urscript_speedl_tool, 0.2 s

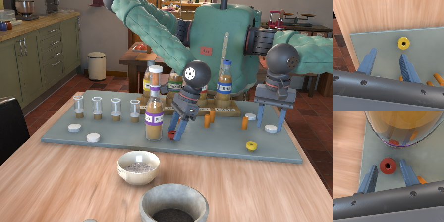R 48 484 939, -29 95 -10, -31 0 95, 48. L 335 414 878, 0 100 0, -93 0 38, 49. Base. Camera 1449, 2 40 92, 100 -4 0

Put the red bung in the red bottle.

speedl(in_tool([0.001, 0.001, 0.000, 0.00, 0.00, 0.00]), a=5) # right
rq_move(192) # right
speedl(in_tool([0.000, 0.000, 0.000, 0.00, 0.00, 0.00]), a=5) # left
rq_move(141) # left
set_base([0.000, 0.000, 0.00])
